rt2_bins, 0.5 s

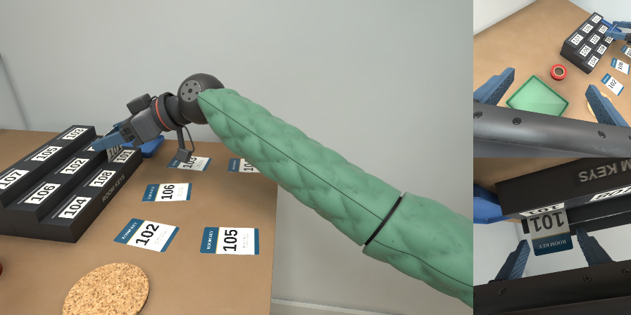R 956 -41 79, 77 50 -40, -55 84 0, 72. L 745 319 211, 71 -34 -62, -46 -89 -4, 110. Camera 410 195 338, 58 -64 -50, -75 -67 -1

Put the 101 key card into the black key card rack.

0 104 112 151 128 128 128 45 128 128 128 128 128 128 0
